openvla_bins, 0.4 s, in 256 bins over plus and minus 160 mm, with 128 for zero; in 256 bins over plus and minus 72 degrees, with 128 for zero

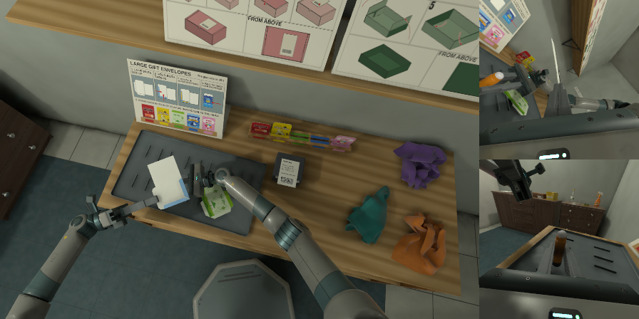R -308 102 1099, -97 13 22, -3 -92 38, 22. L -291 138 914, 93 -36 3, 2 -1 -100, 0. Base. Camera 1131, 1 -36 -93

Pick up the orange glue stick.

191 128 109 82 128 134 1 128 128 128 128 128 128 0 128 128 128
